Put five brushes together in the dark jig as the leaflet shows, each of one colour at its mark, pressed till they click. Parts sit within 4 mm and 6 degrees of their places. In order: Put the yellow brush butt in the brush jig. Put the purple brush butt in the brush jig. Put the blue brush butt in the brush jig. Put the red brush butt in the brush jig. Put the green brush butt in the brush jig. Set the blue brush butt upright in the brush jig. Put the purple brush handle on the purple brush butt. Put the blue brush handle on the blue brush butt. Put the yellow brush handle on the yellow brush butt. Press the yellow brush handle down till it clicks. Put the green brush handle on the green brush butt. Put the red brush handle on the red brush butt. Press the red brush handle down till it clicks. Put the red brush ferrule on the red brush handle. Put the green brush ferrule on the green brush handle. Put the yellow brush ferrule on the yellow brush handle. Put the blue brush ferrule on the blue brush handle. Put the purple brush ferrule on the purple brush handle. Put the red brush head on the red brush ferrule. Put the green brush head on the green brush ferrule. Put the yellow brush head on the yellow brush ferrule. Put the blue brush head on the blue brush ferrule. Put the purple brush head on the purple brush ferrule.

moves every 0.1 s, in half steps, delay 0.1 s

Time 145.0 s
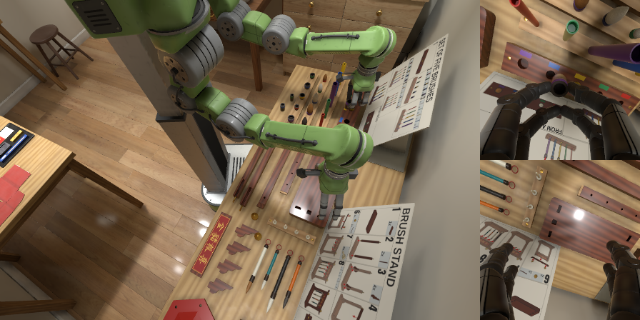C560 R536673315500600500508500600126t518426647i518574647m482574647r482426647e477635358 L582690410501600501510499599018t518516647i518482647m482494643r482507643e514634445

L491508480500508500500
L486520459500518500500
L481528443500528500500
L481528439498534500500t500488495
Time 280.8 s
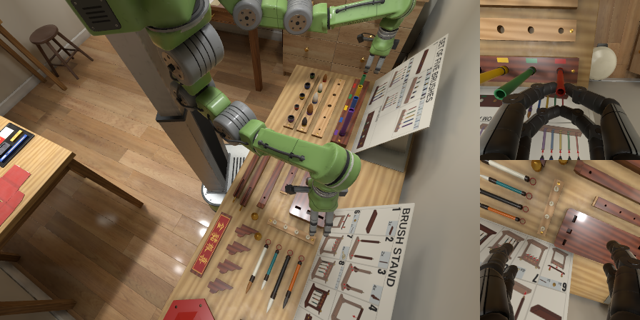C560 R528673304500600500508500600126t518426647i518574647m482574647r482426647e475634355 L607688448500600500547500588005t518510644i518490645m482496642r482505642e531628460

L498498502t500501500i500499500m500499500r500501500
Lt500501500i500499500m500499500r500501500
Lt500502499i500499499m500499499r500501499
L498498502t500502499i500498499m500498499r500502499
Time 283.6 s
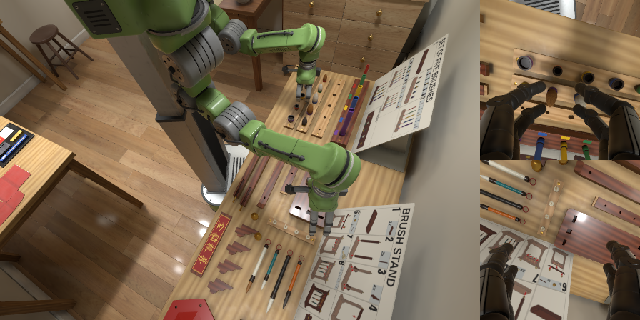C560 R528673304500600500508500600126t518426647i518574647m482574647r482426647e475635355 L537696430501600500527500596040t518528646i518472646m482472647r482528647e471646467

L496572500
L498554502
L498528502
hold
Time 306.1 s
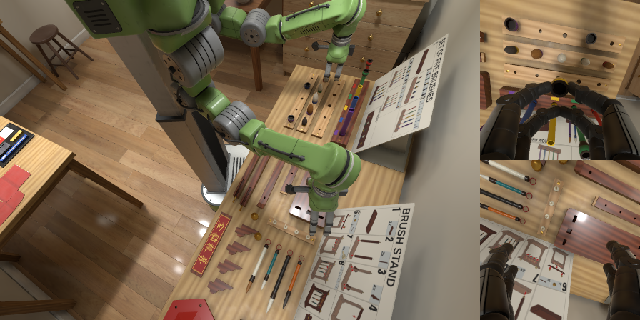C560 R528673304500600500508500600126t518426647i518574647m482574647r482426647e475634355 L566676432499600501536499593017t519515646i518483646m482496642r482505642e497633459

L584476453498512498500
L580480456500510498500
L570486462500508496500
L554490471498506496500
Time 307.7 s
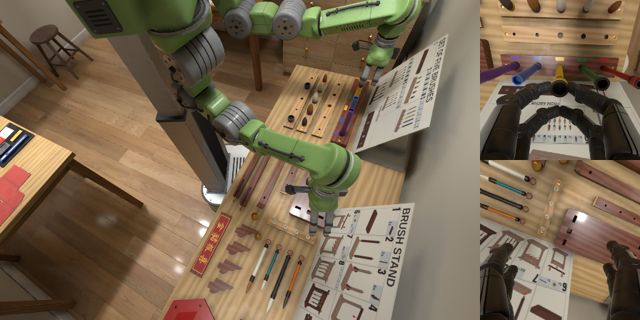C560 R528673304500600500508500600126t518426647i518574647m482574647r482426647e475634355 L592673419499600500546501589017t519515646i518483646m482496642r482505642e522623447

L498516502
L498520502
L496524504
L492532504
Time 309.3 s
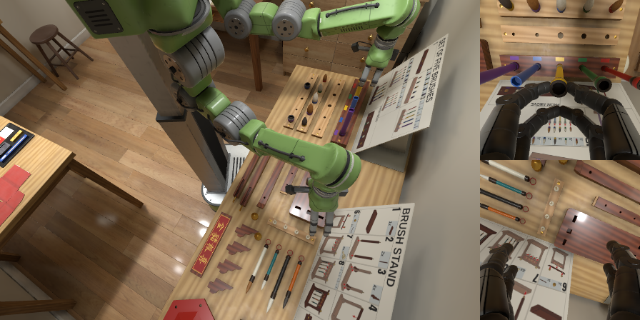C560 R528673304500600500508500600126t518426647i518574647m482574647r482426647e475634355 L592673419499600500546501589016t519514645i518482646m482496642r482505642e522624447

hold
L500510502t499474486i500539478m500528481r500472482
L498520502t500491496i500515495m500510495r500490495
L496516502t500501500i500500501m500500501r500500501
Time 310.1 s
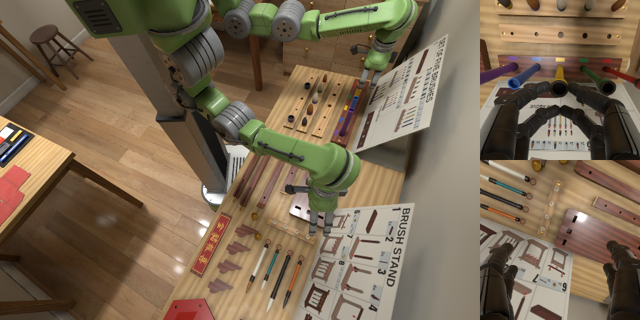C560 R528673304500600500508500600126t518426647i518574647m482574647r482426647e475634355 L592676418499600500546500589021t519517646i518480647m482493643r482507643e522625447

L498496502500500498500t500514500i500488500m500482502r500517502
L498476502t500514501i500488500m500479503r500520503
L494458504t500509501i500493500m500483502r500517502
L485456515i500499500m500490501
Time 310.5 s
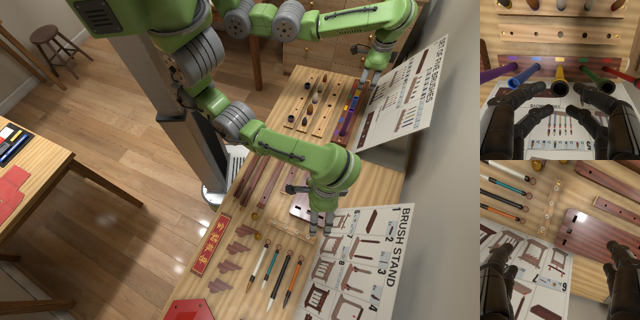C560 R528673304500600500508500600126t518426647i518574647m482574647r482426647e475634355 L592675418500600500546500589042t519528646i518470646m482480645r482520645e521625447

L472470530500498500500m500495501r500505501
L453482551500492500500
L436490568500490502500
L426500578500488502500r500501500
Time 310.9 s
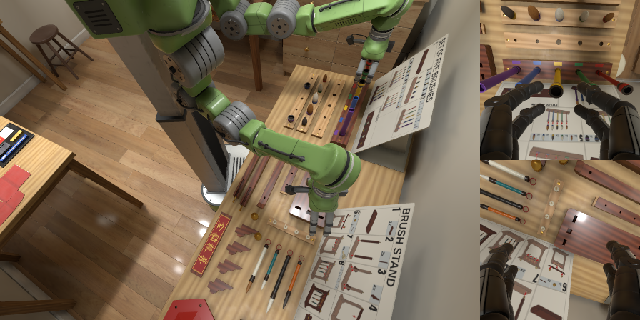C560 R528673304500600500508500600126t518426647i518574647m482574647r482426647e475634355 L587668424501600500544500590046t519531647i518469646m482470646r482530646e516623451

L426508578500486502500
L426520578502484502500e428528542
L428530576502484502500
L432546572500486504500
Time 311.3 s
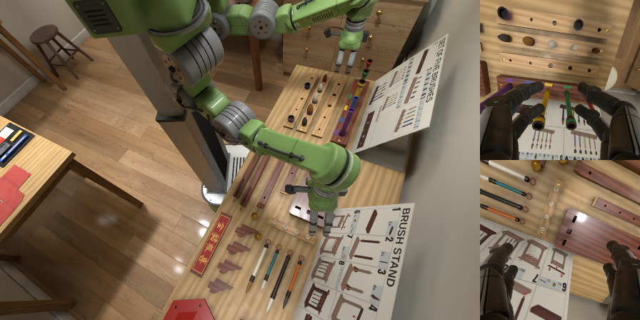C560 R528673304500600500508500600126t518426647i518574647m482574647r482426647e475634355 L574668437501600499537500593046t519531647i518469646m482469647r482531646e500628460

L438556568500486504500
L443570559502490502500
L451580551502492502500
L460590540
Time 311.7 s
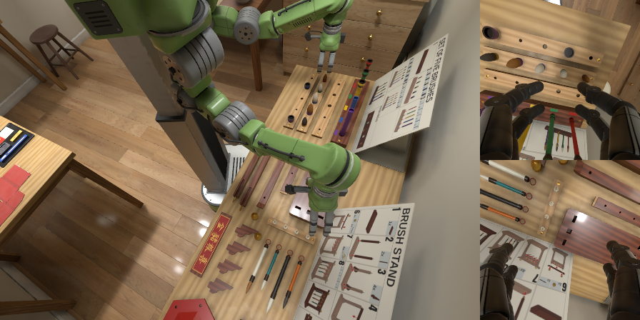C560 R528673304500600500508500600126t518426647i518574647m482574647r482426647e475634355 L559680452500600500527500596046t519531647i518469646m482469647r482531646e486637467

L472596530500496500500
L481598519
L487594513
L492574504
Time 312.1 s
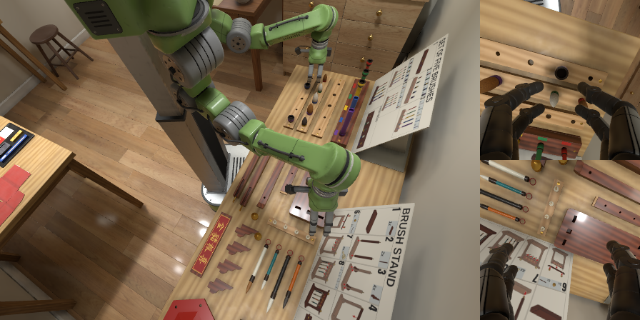C560 R528673304500600500508500600126t518426647i518574647m482574647r482426647e475634355 L553700459500600500524500597046t519531647i518469646m482469647r482531646e477647469

L496554502
L500528500
L498510500
hold
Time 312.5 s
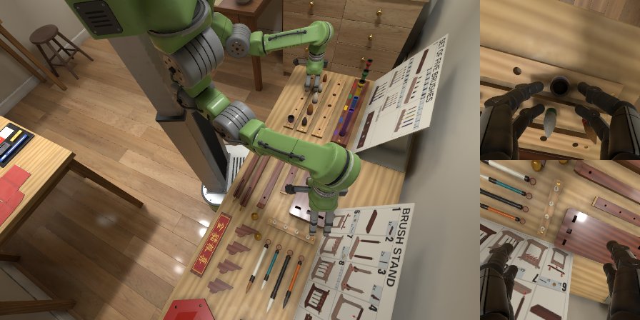C560 R528673304500600500508500600126t518426647i518574647m482574647r482426647e475634355 L552712459500600500524500597046t519531647i518469646m482469647r482531646e476652469

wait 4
L498498500
hold
hold
hold
L498502500t500494500i500505500m500506500r500495500
L498504502t500489500i500511500m500511500r500489500
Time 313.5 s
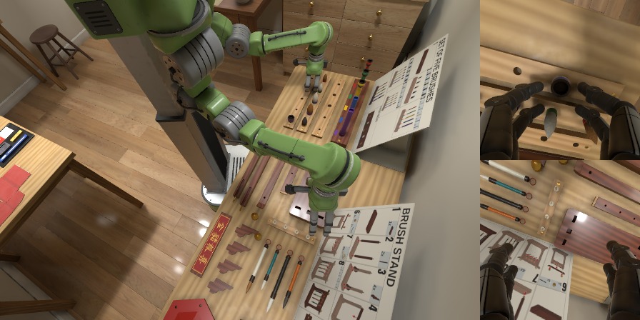C560 R528673304500600500508500600126t518426647i518574647m482574647r482426647e475634355 L552712459500600500524500597046t519531647i518469646m482469647r482531646e476652469

Lt500488500i500512500m500512500r500488500
Lt500488500i500512500m500512500r500488500
L498498500t500489500i500512500m500511500r500488500
Lt500491496i500513495m500513495r500487495
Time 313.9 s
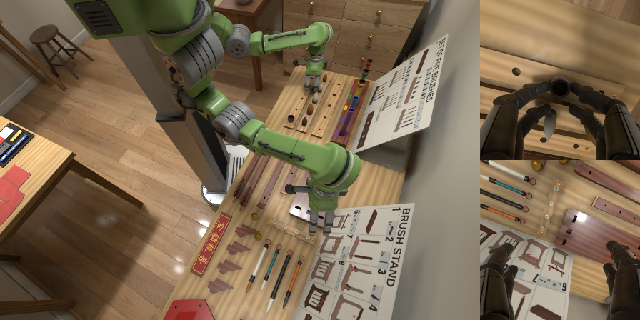C560 R528673304500600500508500600126t518426647i518574647m482574647r482426647e475634355 L552712459500600500524500597024t519519647i518480647m482481647r482520647e476652469

Lt499478489i500532483m500528484r500472485
Lt499467478i500546467m500539470r500462471
Lt500466479i500546468m500532475r500468476
L498496500t500464478i500547467m500533476r500467476
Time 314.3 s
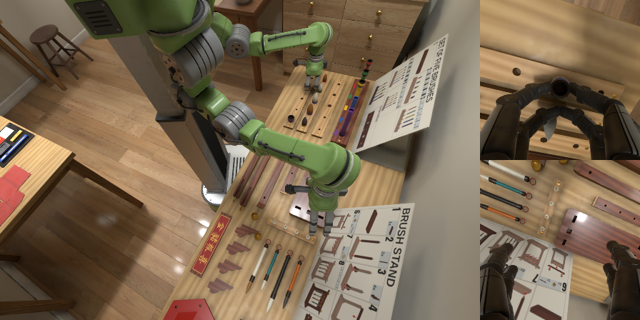C560 R528673304500600500508500600126t518426647i518574647m482574647r482426647e475634355 L552712459500600500524500597020t518517647i518482646m482495641r482506641e476652469

L498484500t501465479r500468477
L498468500i500548467
L500444498
L502426496
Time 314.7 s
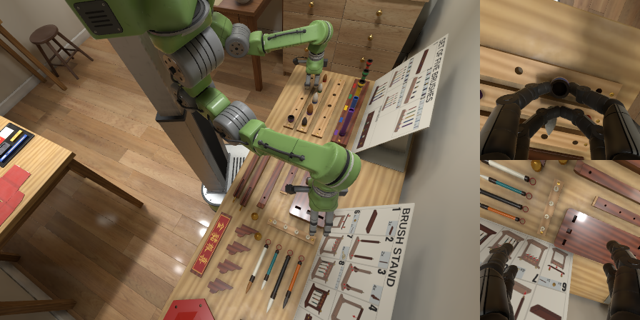C560 R528673304500600500508500600126t518426647i518574647m482574647r482426647e475634355 L552709459500600500524500597019t519516646i518482646m482496641r482505641e475651469

Re500498500 L507412488e524480495
L515408475500502502500
L524412461500504502500
L529420448500506502500
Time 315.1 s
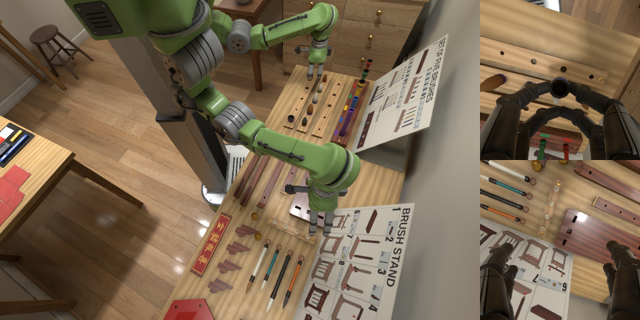C560 R528673304500600500508500600126t518426647i518574647m482574647r482426647e475634355 L554693456500600500524500597019t519516646i518482646m482496641r482505641e479646468

L535430438500508500500
L540438428500508500500
L542450422500510500500
L544458419498512500500
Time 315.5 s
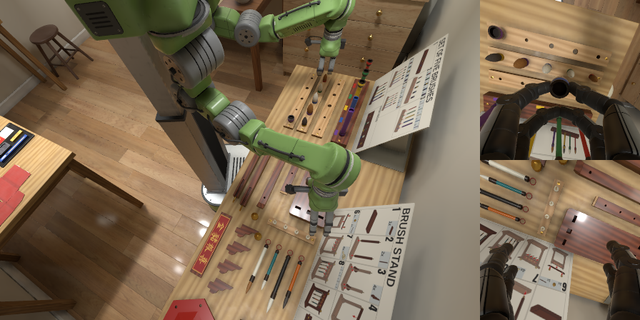C560 R528673304500600500508500600126t518426647i518574647m482574647r482426647e475634355 L561678444500600501529499596019t519516646i518482646m482496641r482505641e490636464

L546464417498512500500
L546470417498512498500
L545476415498514498500
L545480415498514498500
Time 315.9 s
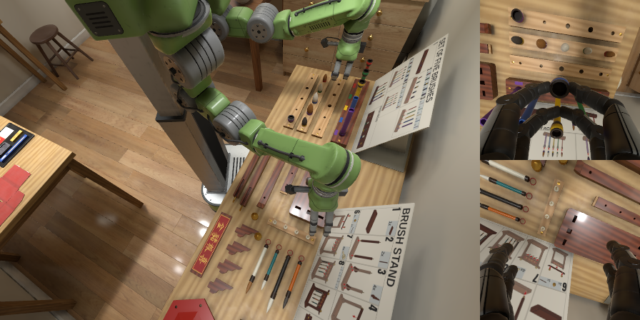C560 R528673304500600500508500600126t518426647i518574647m482574647r482426647e475634355 L571671426499600501537500593019t519516646i518482646m482496641r482505641e503628455

L545484415498510498500
L544488423500508498500
L535492440498506498500
L524496457498504498500
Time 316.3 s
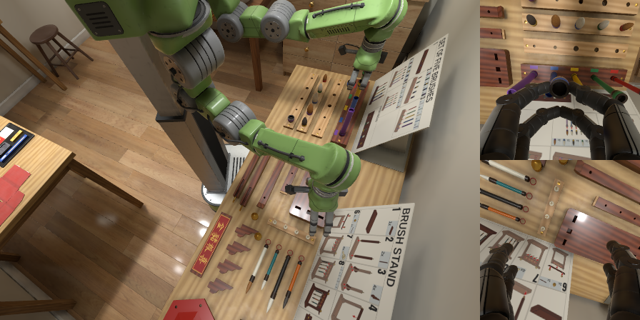C560 R528673304500600500508500600126t518426647i518574647m482574647r482426647e475634355 L580667409499600501544500590019t519516646i518482646m482496641r482505641e515622444

L511500479
hold
hold
hold
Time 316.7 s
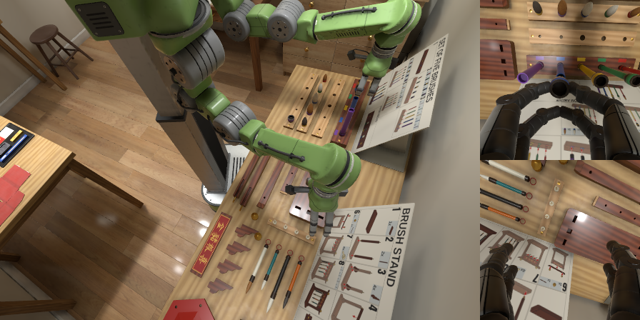C560 R528673304500600500508500600126t518426647i518574647m482574647r482426647e475634355 L584667403499600501546500589019t519516646i518482646m482496641r482505641e518619440

hold
L500498500500500498500
L500506502
L498520504498500502500
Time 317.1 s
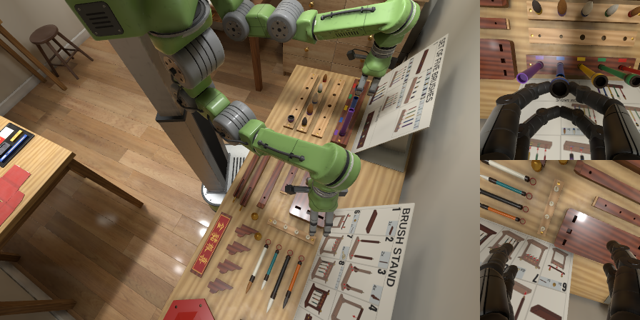C560 R528673304500600500508500600126t518426647i518574647m482574647r482426647e475634355 L584667403499600500546500589019t519516646i518482646m482496641r482505641e518620440

L498526506496500502500
L500522504
L498518502
L496516500
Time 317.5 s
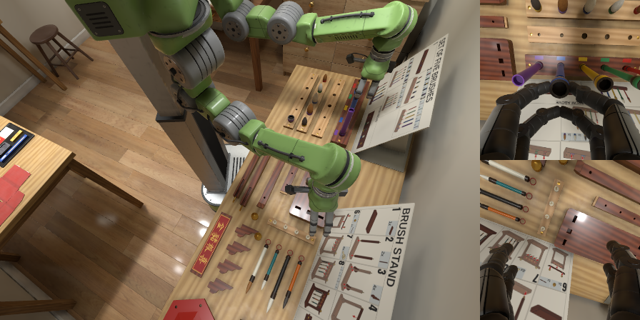C560 R528673304500600500508500600126t518426647i518574647m482574647r482426647e475634355 L584672403499600499546502589019t519516646i518482646m482496641r482505641e518622441

L496518502
L496524504
L494528504
L494536504t499466480
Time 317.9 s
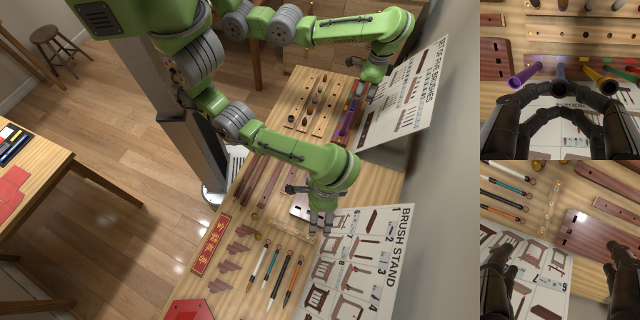C560 R528673304500600500508500600126t518426647i518574647m482574647r482426647e475634355 L584674403499600499546502589018t519516646i518482646m482496641r482505641e518624441

L494538506
L496536506
L496528504
L498512504
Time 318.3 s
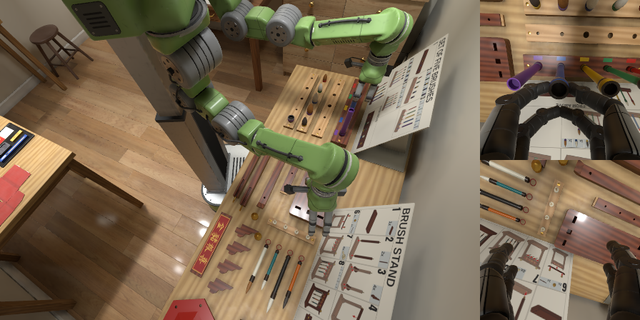C560 R528673304500600500508500600126t518426647i518574647m482574647r482426647e475634355 L584675403500600498546502589019t518515645i518481646m482496641r482505641e518624441

L498498502
L498484502
L498478502
L496478502
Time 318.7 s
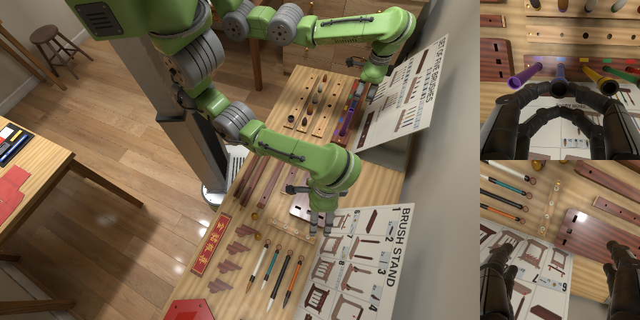C560 R529673304500600500508500600126t518426647i518574647m482574647r482426647e475634355 L584674403498600499546502589019t518516645i518481646m482496641r482505641e519623441

L494486502
hold
L498498502
hold
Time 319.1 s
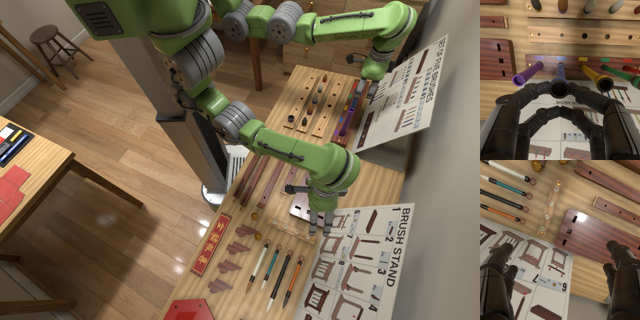C560 R528673304500600500508500600126t518426647i518574647m482574647r482426647e475634355 L584671403499600499546502589019t518516645i518481646m482496641r482505641e518622441

hold
hold
hold
L496498504
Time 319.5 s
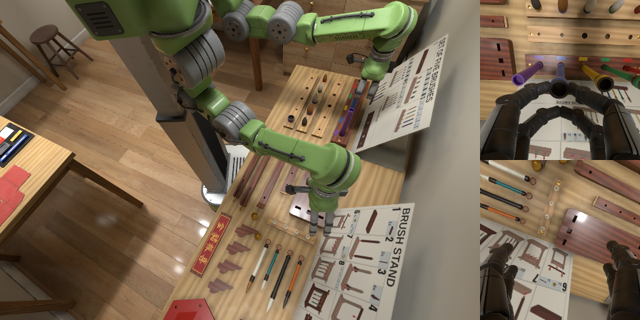C560 R528673304500600500508500600126t518426647i518574647m482574647r482426647e475634355 L584671403499600499546502589019t518516645i518481646m482496641r482505641e518622441

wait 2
L498498502
hold
L498500502t500473486i500539478m500526483r500474484
L498512502t500490497i500515495m500510496r500490496
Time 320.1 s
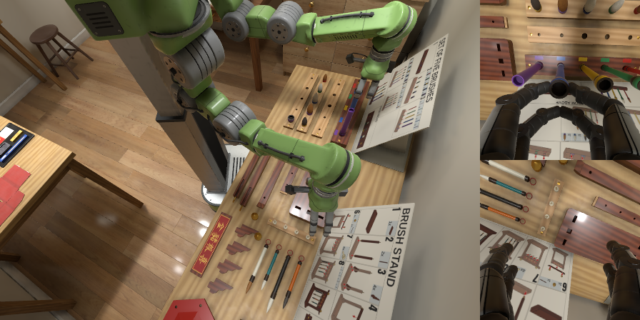C560 R528673304500600500508500600126t518426647i518574647m482574647r482426647e475634355 L584671403499600499546502589019t518516645i518481646m482496641r482505641e518622441

L498522502t500501500i500500501m500500501r500500501
L496518504t500501500i500499500m500499500r500501500
Lt500501499i500499499m500499499r500501499
L498500502t500501499i500498499m500499499r500501499
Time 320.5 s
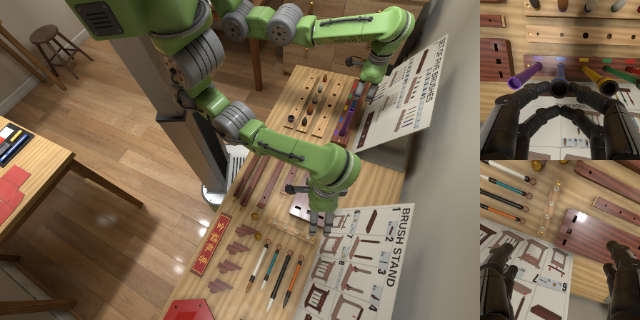C560 R528673304500600500508500600126t518426647i518574647m482574647r482426647e475634355 L584674403499600499546502589023t518518646i518479647m482494643r482507643e518624441

Lt500505500i500495500m500492501r500508501
L498498502502500500500t500513500i500488500m500482503r500517503
L498494502504500498500t500514501m500479504r500520504
L498476502t500509501i500493500m500482503r500517503
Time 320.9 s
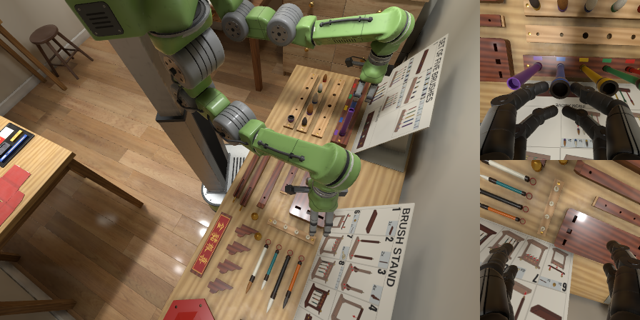C560 R528673304500600500508500600126t518426647i518574647m482574647r482426647e475634355 L584674403499600499546501589033t518523646i518475647m482487643r482514643e518623441

L494458502i500498500m500489502
L480456505r500506501
L462468510500498500500
L437484515500494500500m500498500
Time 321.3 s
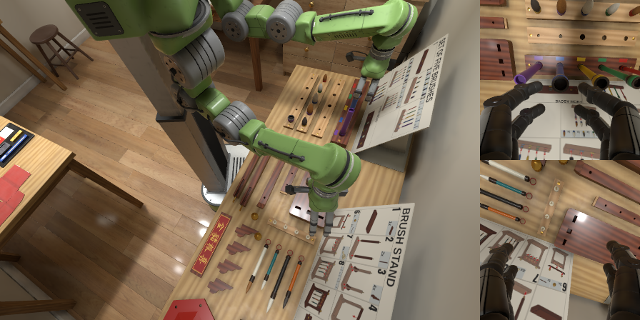C560 R528673304500600500508500600126t518426647i518574647m482574647r482426647e475634355 L583668403500600500546500589049t518532647i518468647m482470646r482530646e517620441

L415496519500492500500
L401510521500490502500
L397518522500488502500
L399530522500488502500
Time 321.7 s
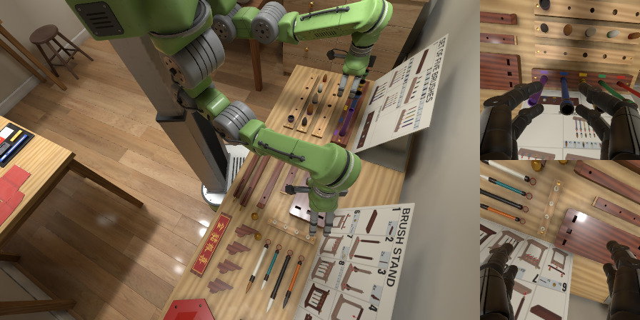C560 R528673304500600500508500600126t518426647i518574647m482574647r482426647e475634355 L567667406501600500541500591049t518532647i518468647m482468646r482532646e503623446

L401538521500488504500
L405548521500488504500
L411556521502488502500
L417568519502490502500
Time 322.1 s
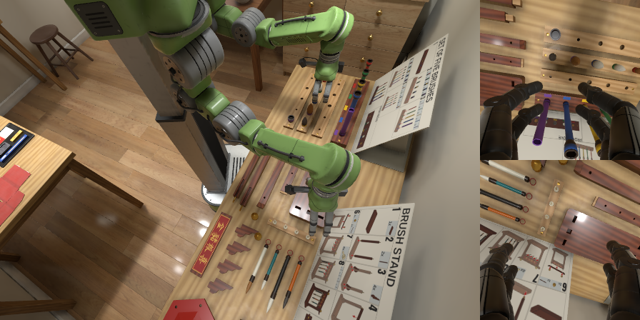C560 R528673304500600500508500600126t518426647i518574647m482574647r482426647e475634355 L547674410501600500533500594049t518532647i518468647m482468646r482532646e487631455

L425576516500494502500
L439586513500496502500
L453594513500496502500
L470596508
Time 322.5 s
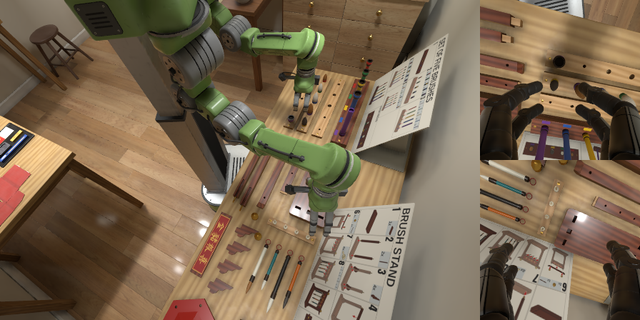C560 R528673304500600500508500600126t518426647i518574647m482574647r482426647e475634355 L532689413501600500528499596049t518532647i518468647m482468646r482532646e475640463

L484594505
L494576502
L496556502
L498528502
